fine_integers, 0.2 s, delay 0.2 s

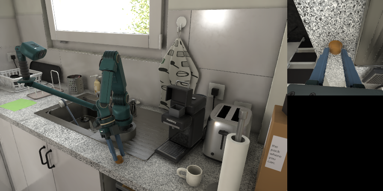R 209 -36 28, 32 23 -92, -59 81 0, 30. Camera 908 -76 569, -91 19 -36, 21 98 0
20908,-3613,2759,-8522,26156,1734,2975

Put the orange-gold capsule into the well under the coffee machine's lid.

20919,-3625,5997,-8530,26146,1721,2643
